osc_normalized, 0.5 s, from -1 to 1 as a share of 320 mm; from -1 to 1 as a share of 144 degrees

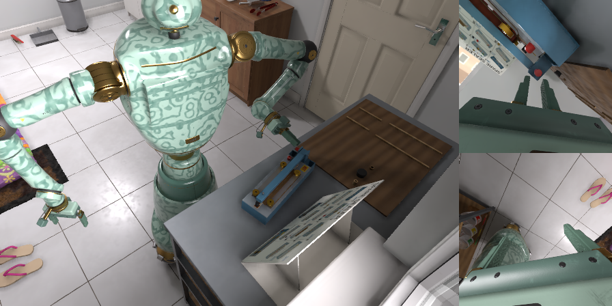R 102 -523 682, 0 0 -100, -56 -83 0, 110. L 321 375 905, 95 21 -24, -31 80 -52, 24. Base. Camera 952 -322 1798, -58 35 -73, 49 87 3

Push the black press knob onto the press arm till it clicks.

[0.000, 0.000, 0.000, 0.000, 0.000, 0.000, -1.00, 0.129, 0.155, 0.031, -0.176, 0.052, 0.049, 0.57, 0.000, 0.000, 0.000]
